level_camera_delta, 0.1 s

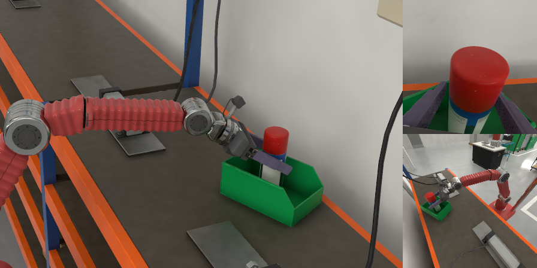R 257 849 1493, 85 50 16, 19 -1 -98, 84. Camera 964, 3 46 89, 100 -6 0

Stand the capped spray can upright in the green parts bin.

R490492498
